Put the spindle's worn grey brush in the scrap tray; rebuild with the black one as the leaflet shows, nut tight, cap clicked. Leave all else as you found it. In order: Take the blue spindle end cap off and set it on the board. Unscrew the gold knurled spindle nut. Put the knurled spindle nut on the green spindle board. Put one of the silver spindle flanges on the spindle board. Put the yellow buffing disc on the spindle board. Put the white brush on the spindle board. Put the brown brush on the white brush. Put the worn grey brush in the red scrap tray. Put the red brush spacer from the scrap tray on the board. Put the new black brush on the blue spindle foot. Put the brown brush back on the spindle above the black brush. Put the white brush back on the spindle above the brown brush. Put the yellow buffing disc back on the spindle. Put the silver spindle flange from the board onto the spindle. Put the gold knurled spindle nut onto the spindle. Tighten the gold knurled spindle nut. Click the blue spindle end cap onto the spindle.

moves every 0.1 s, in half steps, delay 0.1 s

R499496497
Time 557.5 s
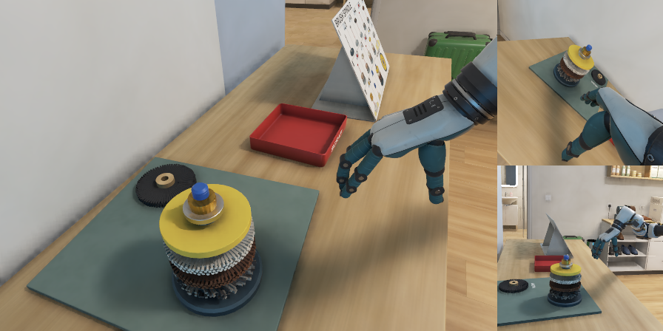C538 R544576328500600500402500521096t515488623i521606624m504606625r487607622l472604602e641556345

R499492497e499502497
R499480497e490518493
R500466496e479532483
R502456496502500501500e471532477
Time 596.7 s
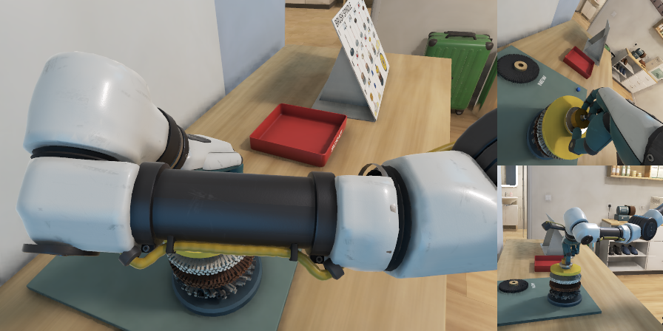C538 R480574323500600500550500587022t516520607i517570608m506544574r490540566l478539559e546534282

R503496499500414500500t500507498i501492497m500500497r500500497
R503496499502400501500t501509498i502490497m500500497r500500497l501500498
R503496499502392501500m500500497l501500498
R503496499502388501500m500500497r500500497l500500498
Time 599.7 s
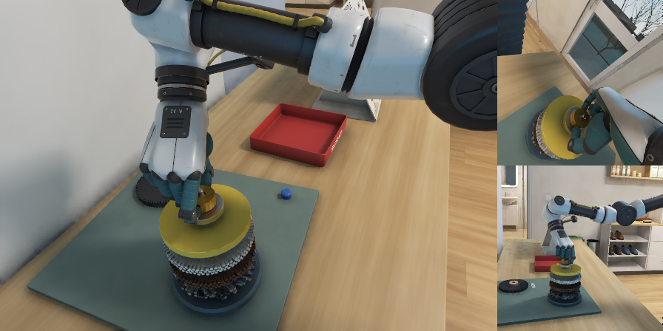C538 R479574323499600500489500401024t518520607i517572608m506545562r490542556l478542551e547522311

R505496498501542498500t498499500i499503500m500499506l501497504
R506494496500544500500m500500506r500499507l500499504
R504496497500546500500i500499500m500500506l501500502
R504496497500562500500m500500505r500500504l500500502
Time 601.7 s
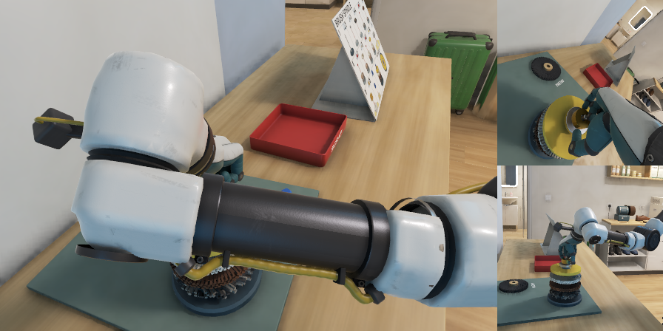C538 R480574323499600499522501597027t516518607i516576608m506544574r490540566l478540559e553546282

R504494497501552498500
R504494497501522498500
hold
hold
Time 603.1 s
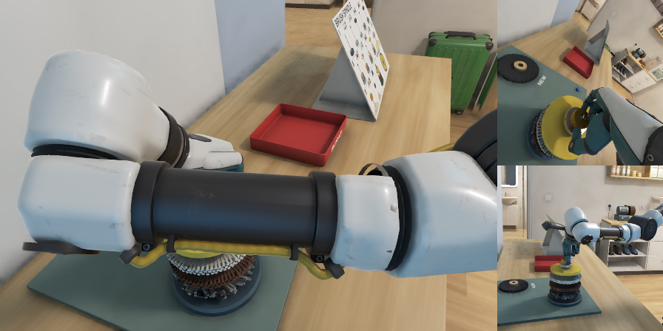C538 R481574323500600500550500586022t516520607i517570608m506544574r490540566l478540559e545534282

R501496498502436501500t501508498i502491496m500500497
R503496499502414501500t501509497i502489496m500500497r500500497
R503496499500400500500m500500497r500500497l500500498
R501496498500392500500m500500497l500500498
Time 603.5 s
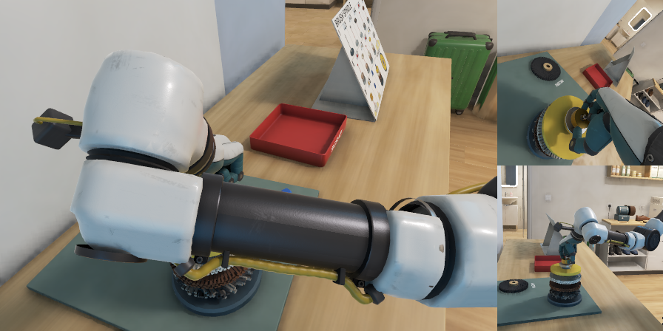C538 R480574324500600499505501600020t517522606i517569607m506544570r490540563l479540556e553546282

R500496500502390501500m500500497r500500497l500500498
R501496498502388501500m500500497l501501498
R501496498502388501500m500500497r500501497l501501498
R501496498500388500500
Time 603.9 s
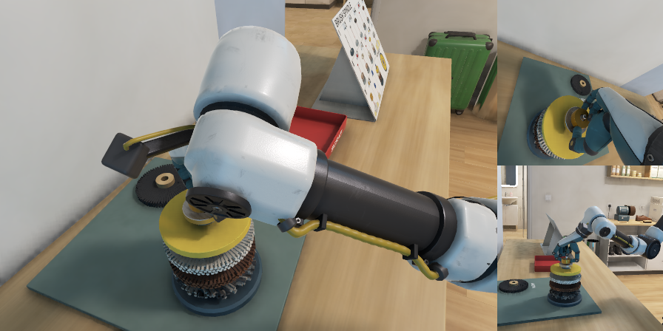C538 R480574324500600500433500574019t517522606i517570608m506544566r490540560l479540554e567558288

R499496497500388500500m500501497r500501498l500500498
R499496497500388500500
R500496496499388502500
R500496496499388502500r500501499l500501499
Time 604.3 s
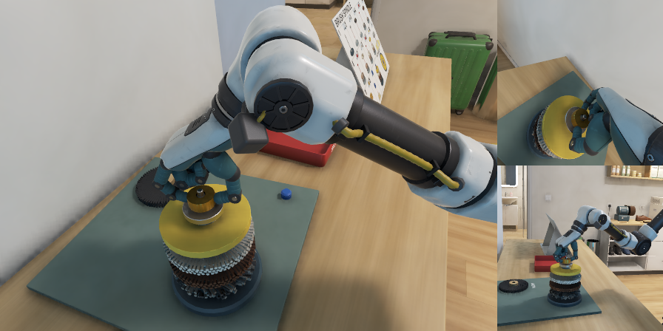C538 R480574324500600501400500503020t517522607i517570608m506545563r490541557l479541552e574559305

R500496496498388499500
R502496496498392499500
R502496496497398501500r499501499
R502496496499406502500
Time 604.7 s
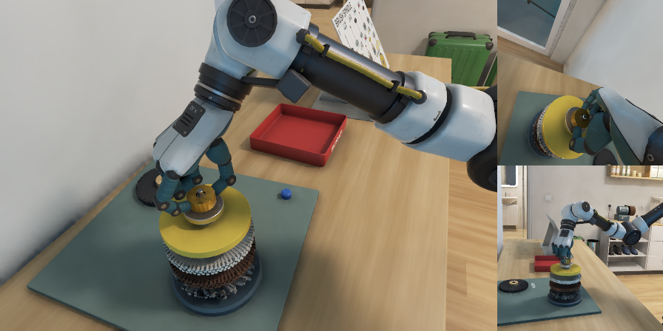C538 R479574324500600500427500432020t517522607i517570608m506545563r490542557l478542551e569548317

R503496495500424500500
R503496495500444500500
R504496497500454500500
R504496497502456501500
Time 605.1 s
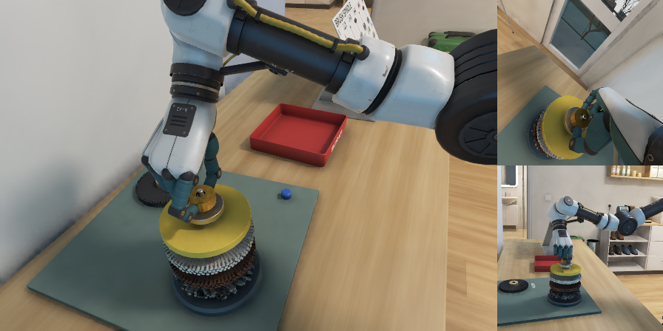C538 R479574323500600500469500405020t517522606i517570608m506545563r490542556l478542551e556535314

R504496497502460501500
R504496495500474500500
hold
hold
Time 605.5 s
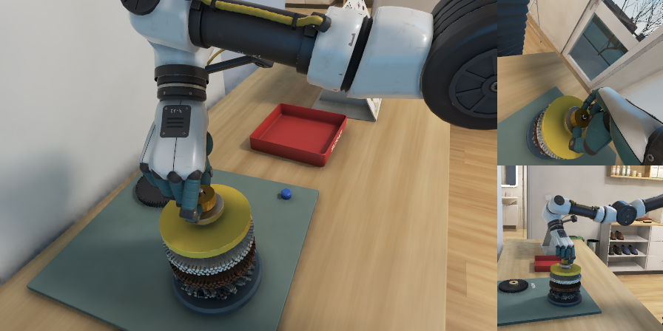C538 R479574323500600500491500400020t517522606i517570608m506545563r490542556l478542551e547522311

hold
Rt500504499i501494499
Rt501500500i500499500
Rt500498500i500502500
R504498497500504500500t499495500i499504499
R503498499500520500500t498495500i500505499
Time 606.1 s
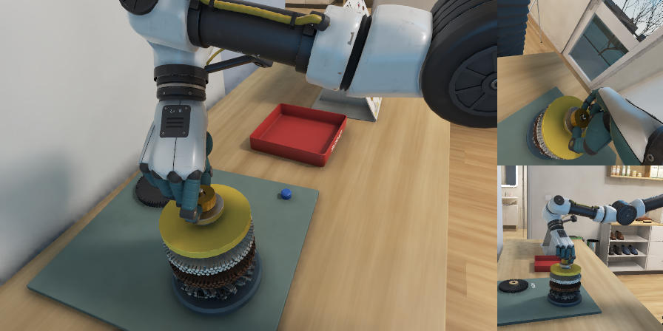C538 R479573323500600500491500400021t517522607i517571608m506545563r490542556l478542551e547521310

R504496500502536501500t499497500
R505496498501544503500i500502500m500499504r500500503l500500502
R504494497499544502500t500501500m500499506r500499504l500499503
R503496499498550499500m500500506r501497505l501498506
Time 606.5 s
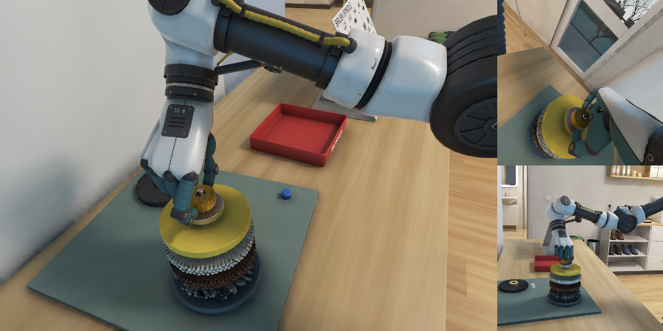C538 R479574323500600501471501404028t516517607i517575607m506545564r490542557l478542551e554533314

R503498499500570500500m500500506r500499506l501498505
R503498499500590500500m500500505l500500503
R504496497499602502500m500499504r500501503l500500502
R504496497499608502500r500500502l500500502
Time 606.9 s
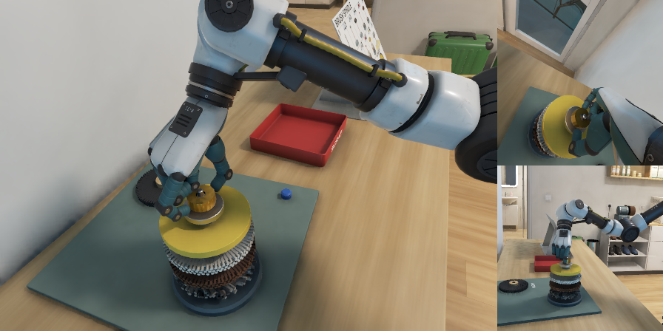C538 R479574324500600501429501429027t516518607i517575607m506544572r490540564l479540557e566546317

R504496497499610502500m500500501
R502496496500612500500
R502498496500614500500r500500501
R504498497501612498500
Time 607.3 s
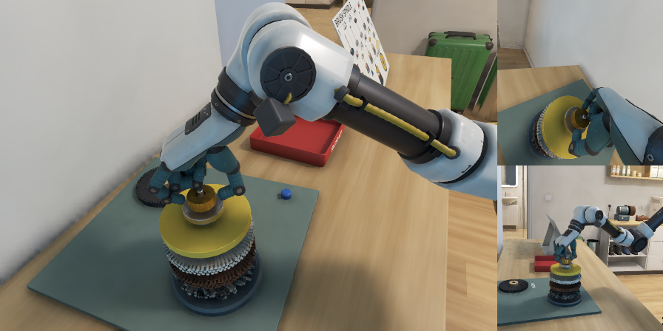C538 R480573324500600499400500499026t516518607i517575607m506543574r490540565l478540559e575557309

R504498497501612498500
R504496497501612498500
R504498497501612498500
R502496496502612496500
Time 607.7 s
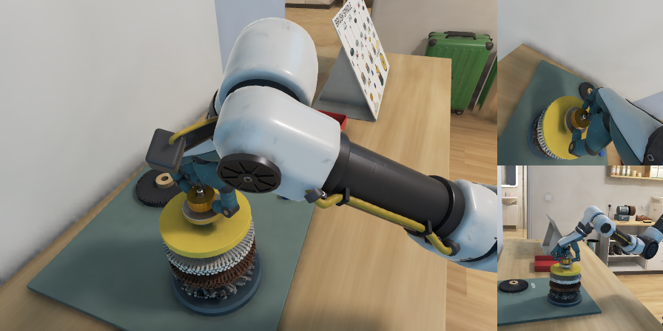C538 R480574324499600499430500571026t516518607i517575607m506544574r490540566l478540559e569559291

R503496495502612496500
R503496495502612496500
R503496495501602498500
R503494495501590498500
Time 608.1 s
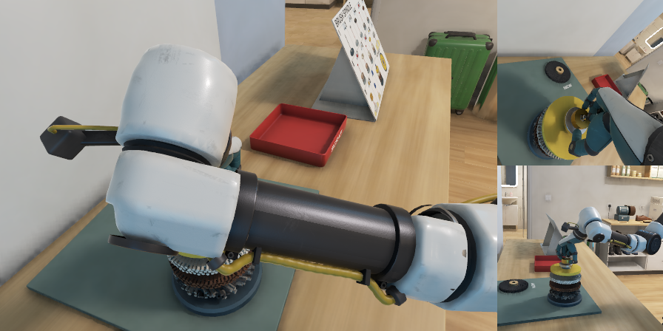C538 R480574324499600499502501600026t516518607i517575607m506544574r490540566l478540559e556548282

R504494495501574498500
R504494497500544500500
hold
R504496497500502500500
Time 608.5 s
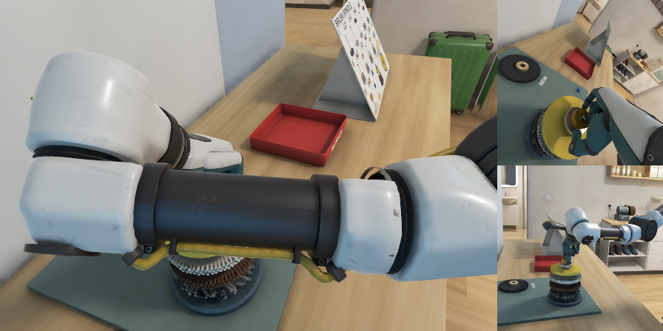C538 R480574323500600500551500586026t516518607i517575607m506544574r490540566l478540559e546534282

hold
Rt501501500i500498500
Rt501505499i500495500
R501496498500498500500
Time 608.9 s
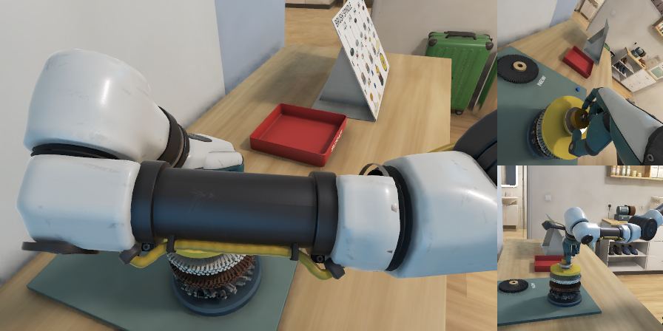C538 R480574323500600500552500586026t516518607i517575607m506544574r490540566l478540559e545534282

Rt500504500i500495500
Rt500498500i500499500
Rt500502500i501496499m500500499r500500499
R504496497500498500500t500506498i501493497m500500497r500500497l500500497
R503496499500476500500t501509498i502491497l501500497
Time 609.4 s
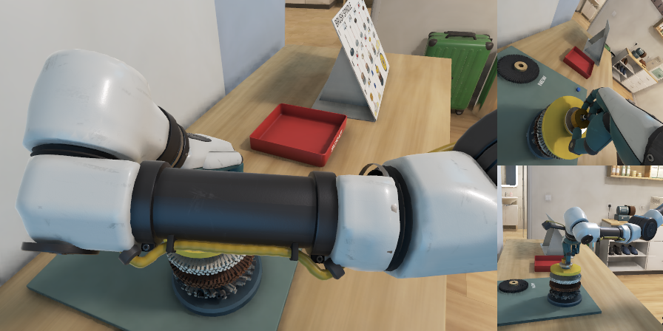C538 R480574323500600500551500586022t516520606i517571608m506544574r490540566l478540559e545534282

R503496499500444500500i501492497m500500497r500500497
R503496499500418500500t501510498i502490497m500500497r500500497l501501498
R503496499500404500500m500500497l501500498
R500496500500392500500m500500497r500500497l500500498
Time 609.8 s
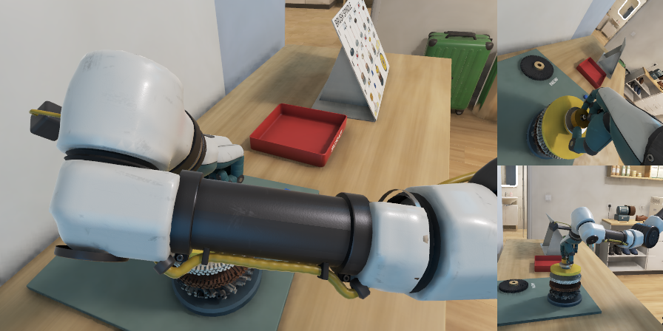C538 R480574323500600499519501598020t517522606i517570607m506544570r490540562l479540556e552544282

R500496500502390501500m500500497r500500497l500500498
R500496500502388501500
R501496498500388500500t501509497m500500497r500501497l500501498
R501496498500388500500
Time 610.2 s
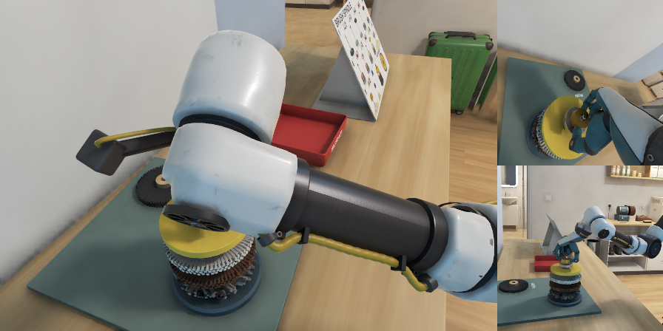C538 R480573324500600500445500584020t517522607i517570608m507544566r490540559l479540553e565557287

R499496497500388500500
R499496497500388500500m500501498r500501499l500501499
R500496496499388502500
R500496496497388501500
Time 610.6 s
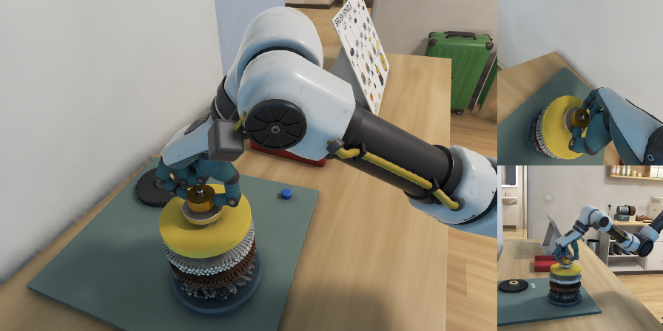C538 R480573324501600501402501520020t517522607i517570608m507544564r490541557l478541552e573559304

R502496496498388499500r499501499
R502496496498390499500
R503496495498396499500
R502496496498402499500
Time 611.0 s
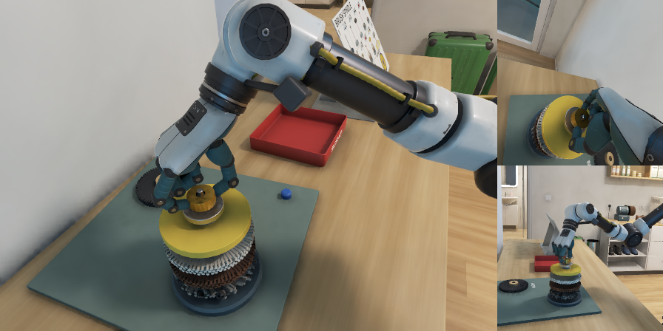C538 R479573324500600501418501443020t517522607i517570608m507545563r490542556l478542551e569549316

R503496495499420502500
R504496495499440502500
R504496497500452500500
R504496497500456500500
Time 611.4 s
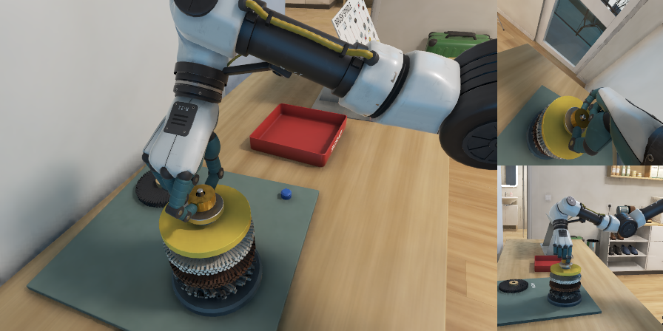C538 R479573323500600500463500407020t517522607i517570608m507545563r490542556l478542551e557536315

R504496497502458501500
R504496495502470501500
R504496495500486500500
hold
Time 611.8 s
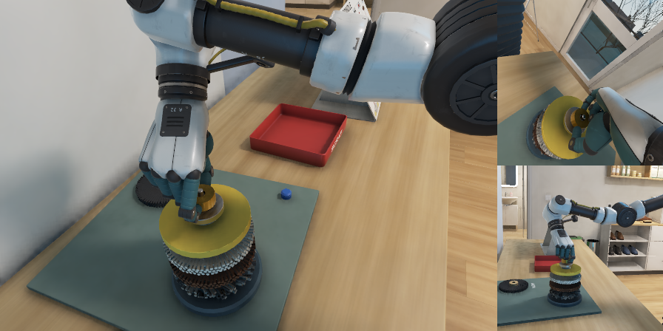C538 R479573323500600500490500401020t517522607i517570608m507545563r490542556l478542551e548523311

hold
Ri501491497
Rt500504499i500496499
Rt500499500i500501500
R504496497502504501500t500497500i500503500
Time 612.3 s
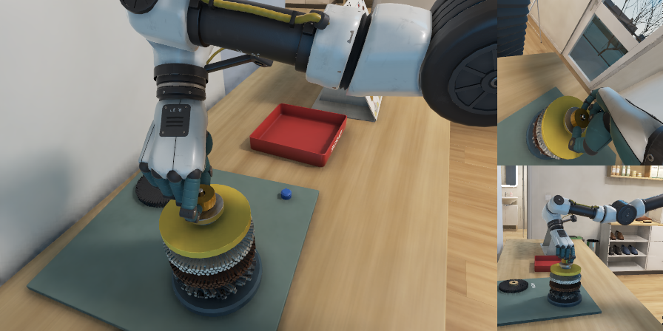C538 R479573323500600499491499400020t517522607i517570608m507545563r490542556l478542551e547521311

R504496497502520501500t499495500i500504500
R505496498500536500500t498496500i500504500
R505496498500544500500t500498500i500503500m500500501r500500501
R503496499500546500500t500500499m500499505r500498503l500500503
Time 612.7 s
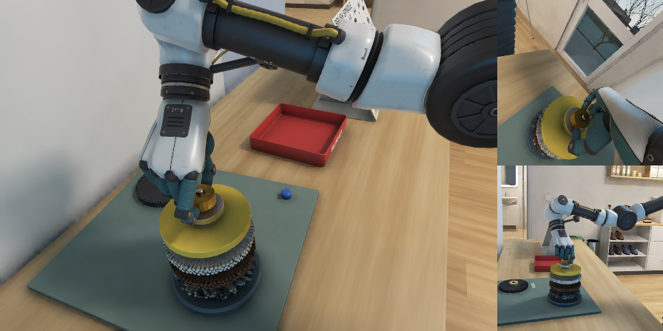C538 R479573323500600500479500402027t517518607i517574608m507545563r490542556l478542551e552529313

R503496499500550500500t500501500i499501500m500498507r500498506l501498505
R503496499500568500500m500498508r500499504l500499503
R503496499500590500500m500500506r500500503l501498504
R504498497499604502500m500501504r500500502
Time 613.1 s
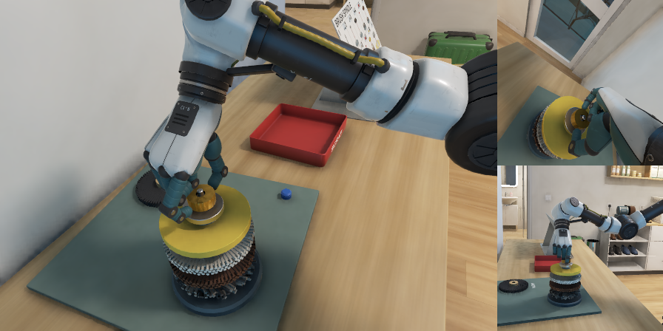C538 R479573324501600501443501418026t516518607i516576608m507543569r490540561l478540555e562541316

R504496497499608502500l501499503
R504496497499610502500m500500502r500500502l500500502
R502496496500610500500r500500502l500500502
R502498496500610500500r500500502
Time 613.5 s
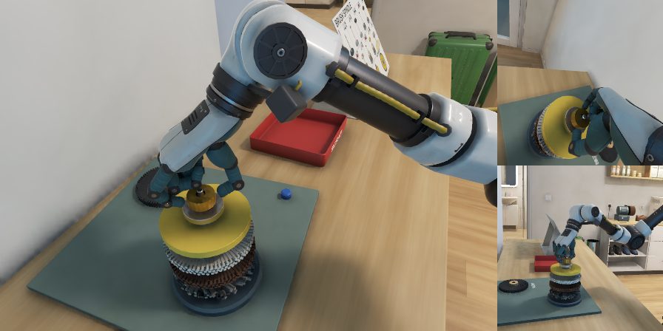C538 R480573324500600500402500480027t516518607i516576608m507544574r490540563l479539558e574555313

R503498499501610498500r500500502
R503498499503612499500
R504496497503614499500
R503498495501612498500
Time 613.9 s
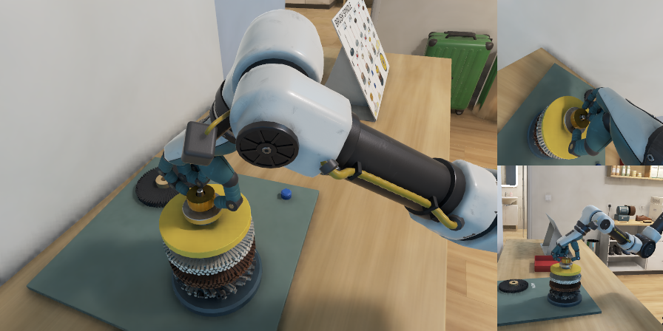C538 R480573324499600499417500555026t516518607i516576608m506543574r490540566l479539560e571560295

R503496495502612496500
R503496495502612496500
R503496495501610498500
R503496495501602498500
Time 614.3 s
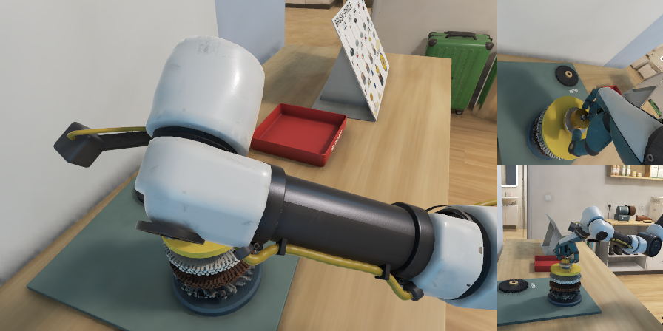C538 R480573324499600499482501598026t516518607i516576608m506543574r490540566l479539560e559552283

R504494497501590498500
R504494497501576498500
R504494497501542498500
R504494497500514500500
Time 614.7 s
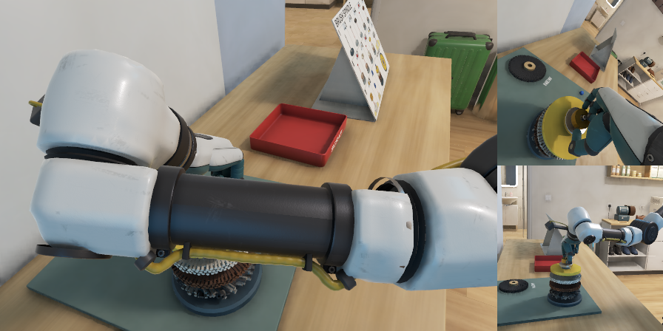C538 R480573323500600500546500589026t516518607i516576608m506543574r490540566l479539560e547536282

hold
hold
Rt500501500i500497500
Rt501505500i501495500
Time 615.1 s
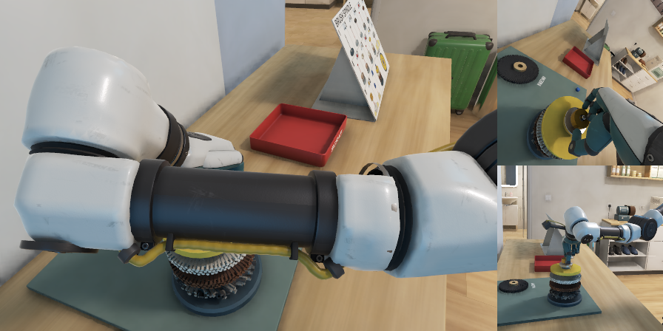C538 R481573323500600500551500586026t516518607i516576608m506543574r490540566l479539560e545534282

Ri501495500
Ri501495500
Rt500498500i500497500
R503498499500494500500t500501499i500497498m500500499r500500499l500500499
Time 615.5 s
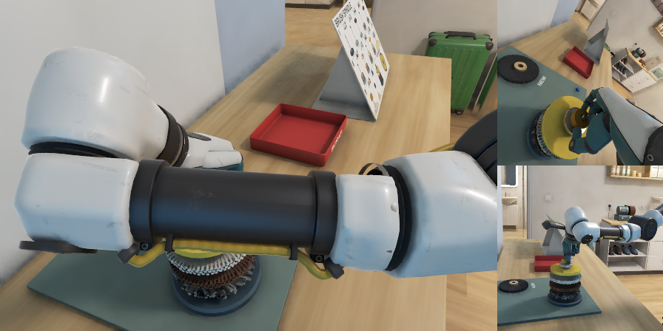C538 R480573323500600500551500586021t517521607i517571608m506543574r490540566l479539560e545534282

R501498498500466500500t500505498i501494497m500500497r500500497l501500497
R501496498500434500500t500508498i501493497
R504496497500412500500t500502499i500498499m500500497r500500497
R503496499500400500500t500502499i501497499m500500497r500500497l501500497
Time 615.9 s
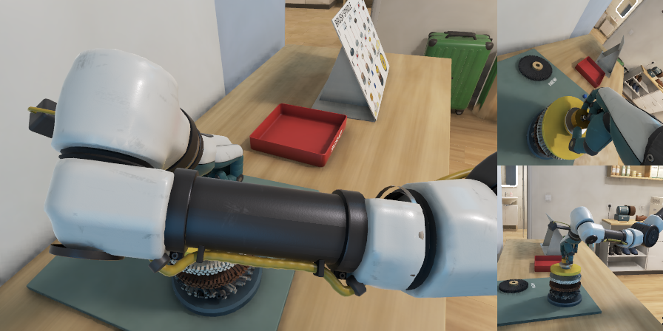C538 R480573324500600500522500598020t517522606i517570607m507543572r490540563l479539557e550541282

R503496499500392500500m500500497
R503496499500390500500t499503499i501495499m500500497r500500497
R500496500502390501500t499504499i501494498m500500497r500501497l500500498
R500496500502388501500t499505499i501493498m500500497l500500498
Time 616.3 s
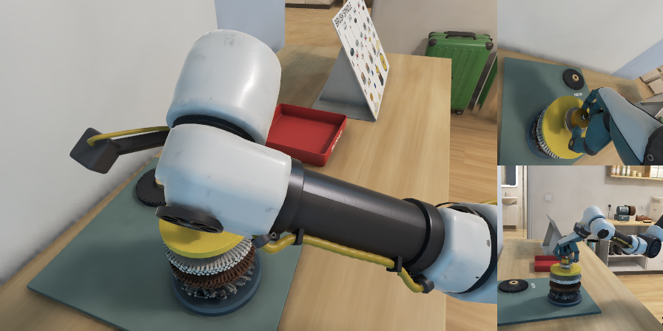C538 R480573324501600499448501586019t517522606i517570607m507543568r490540560l479539554e563556285

R501496498500388500500t499506498i501492497m500500497r500501497l500501498
R501496498498388499500m500500497
R499496497497388501500t500509498i502489497m500501498r500501498l500501499
R500496496497388501500m500501498l500501499
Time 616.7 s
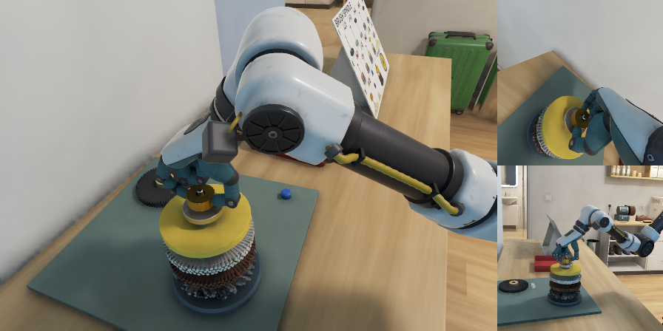C538 R480573324501600501403501523019t517523606i517570607m507543564r490541557l479540552e573559300

R502496496498388499500t500509497m500501499r500501499
R502498496498388499500
R502498496498390499500
R502498496498396499500
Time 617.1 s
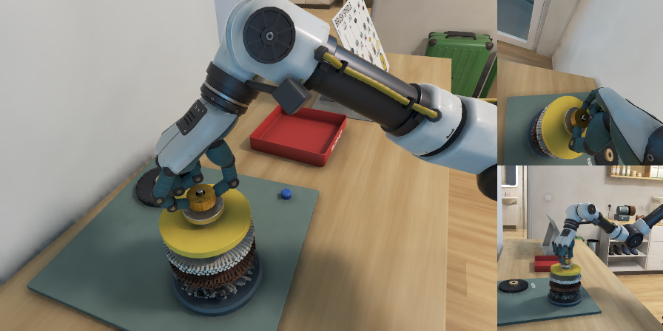C538 R479573324500600501415500447020t517523607i517570608m507545563r490542556l478541551e572551315

R502498496498404499500
R502498496498426499500
R504498497500446500500
R504498497500456500500
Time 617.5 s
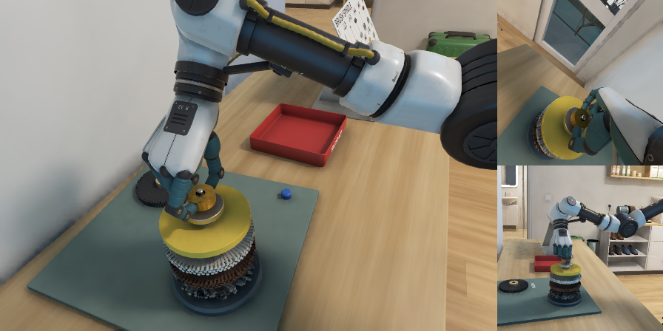C538 R479573323500600499461500408020t518523607i518570608m507545563r490542556l478541551e558537315

R504498497500456500500
R504498497500458500500
R504496497503474499500
hold
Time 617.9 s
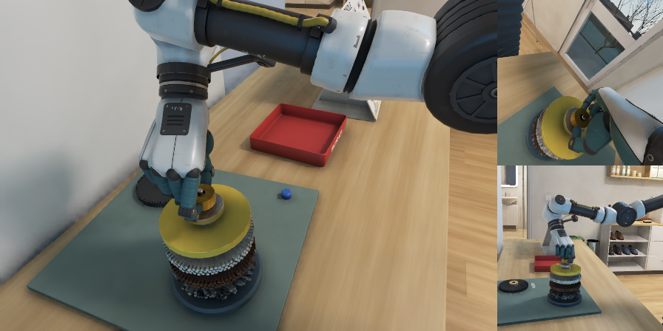C538 R479573323500600499490499401019t518523606i518570608m507545563r490542556l478541551e548524311

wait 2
Rt499504499i500494498
Rt501500500i500499500
Rt500498500i500502500
R504498497500504500500t499495500i500504500
R504498497500520500500t497494500i499506499m500499503r500499502l500499502
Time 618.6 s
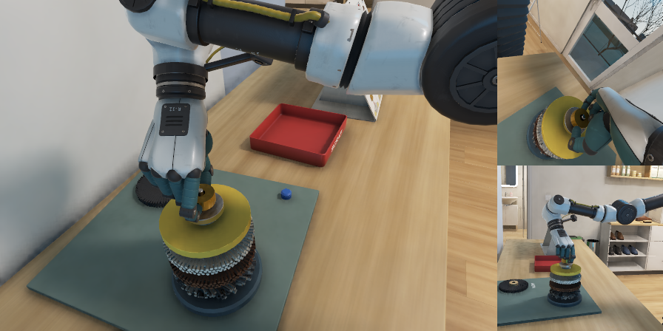C538 R479573323500600500491500400021t518522607i517571608m507545563r490542556l478541551e547521310

R505496498500536500500t498496500m500500506l501498503
R505494498500544500500t499499500i499502500m500498507r500499506l500499505
R504496497499546502500t500501500m500500506r500499504l500499503
R504496497502560501500m500500505
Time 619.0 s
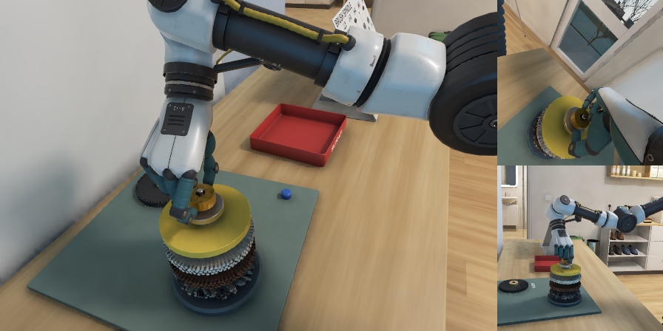C538 R479573323501600500471500404028t516517607i516576607m507544568r490541559l479539554e554532314

R504498497500578500500r500500502l500500502
R503496499500590500500m500500502
R504496497499592502500m500500501r500500502
R504496497499594502500r500500502l501500502
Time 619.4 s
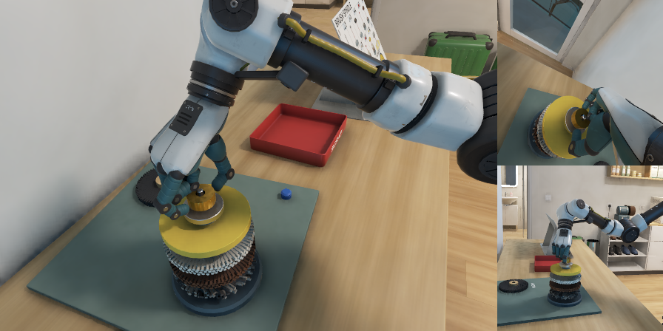C538 R480573324501600500427501432027t516518607i516576608m507544573r490540563l478539557e567546317

R504498497500596500500
R501496498500596500500r500500502
R501496498500594500500l500500501
R502498496502568501500
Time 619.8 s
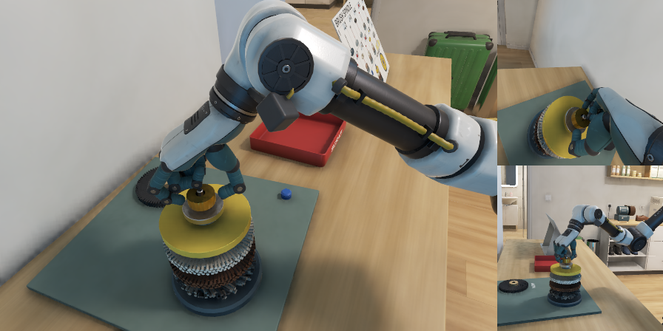C538 R480573324500600499400500493027t516518607i516576608m507544574r490540565l479539559e574556310

R504498497503532499500
hold
hold
R501496498500500500500
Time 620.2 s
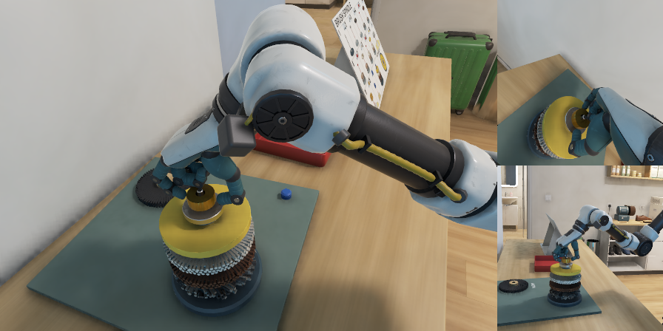C538 R480573324500600500403500523027t516518607i516576608m507544574r490540566l479539560e574559303

hold
hold
hold
Rt500502500i500497500
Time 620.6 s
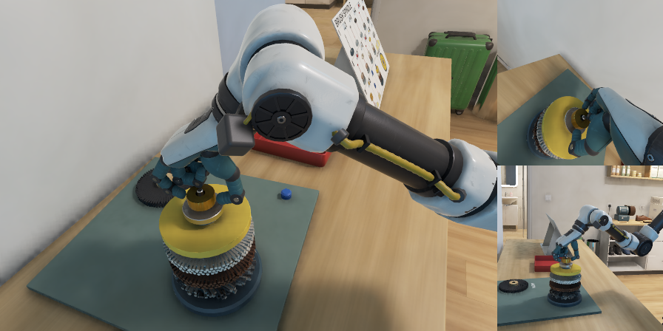C538 R480573324500600500403500523027t516518607i516576608m507544574r490540566l479539560e574559303

R503498499500498500500t501505500i501495500
Ri501495500
Ri501495500
Rt500498499i500499499
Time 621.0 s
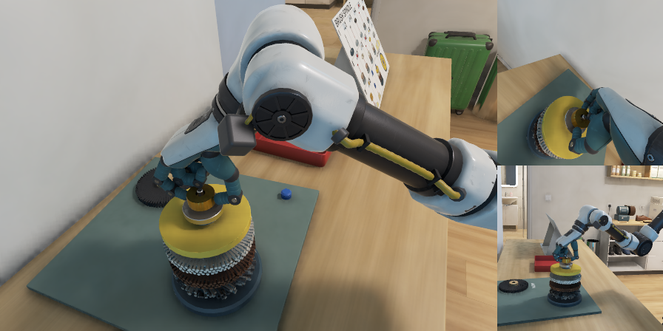C538 R480573324500600500403500523021t517521607i517572608m507544574r490540566l479539560e574559303

R501496498500494500500t499501499i500496498m500500499r500500499l500500499
R501496498500462500500t500506498i501493497m500500497r500500497l500500497
R502496496500428500500i501492497l501500497
R501494498500408500500t500505499i501495499m500500497r500500497
